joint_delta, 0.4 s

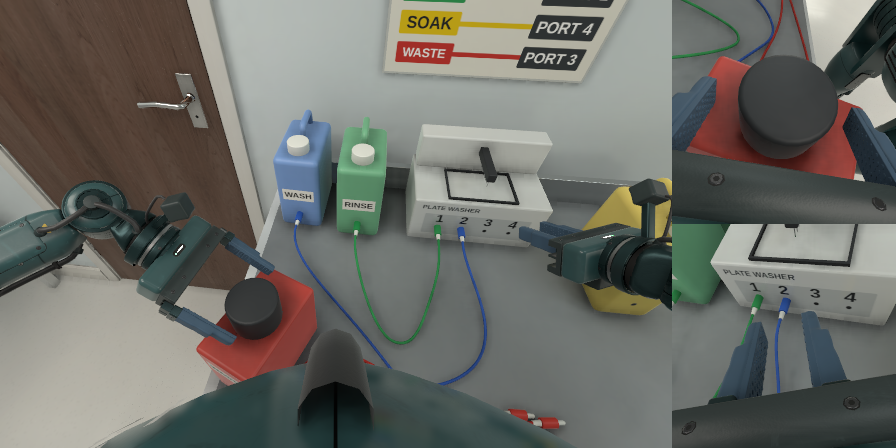R joints 77 92 -107 130 8 -25 -105, 443 -318 190, 81 24 -53, 28 -96 -1, 29. L joints 38 60 -53 114 -63 67 -74, 330 122 181, -26 -78 -56, -95 32 -1, 100. Torso joints 505. Base. Head 0 48. Camera 108 0 581, 67 0 -74, 0 -100 0

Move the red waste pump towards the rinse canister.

L495490493503486489506500
